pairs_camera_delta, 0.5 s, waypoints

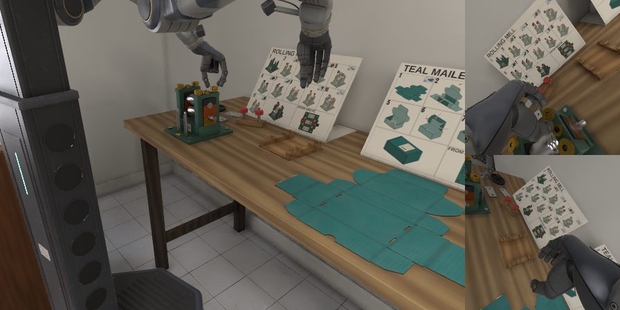R 183 -190 827, 0 91 41, 27 -39 88, 44, tips 15 17 124, 22 76 126, 4 76 126, -13 76 121, -27 78 109. L -62 -241 1089, 0 91 41, -85 21 -48, 31, tips 15 -24 124, 24 -70 126, 6 -70 126, -10 -41 66, -22 -39 59. Base. Camera 411, 0 -91 -41

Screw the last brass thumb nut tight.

R: position x=+0 y=+0 z=+0 thumb thumb_x=+0 thumb_y=+0 thumb_z=+0 index index_x=+0 index_y=+1 index_z=+0 middle middle_x=+0 middle_y=+0 middle_z=+0 little little_x=+0 little_y=+0 little_z=+0 | L: position x=+1 y=+2 z=+0 rotation rx=+0.5 ry=-51.8 rz=-23.2 grip=+1 thumb thumb_x=+0 thumb_y=+0 thumb_z=+0 index index_x=+1 index_y=+0 index_z=+0 ring ring_x=+0 ring_y=+0 ring_z=+0 little little_x=+0 little_y=+0 little_z=+0 | base forward=+0 left=+0 turn_left=+0.0
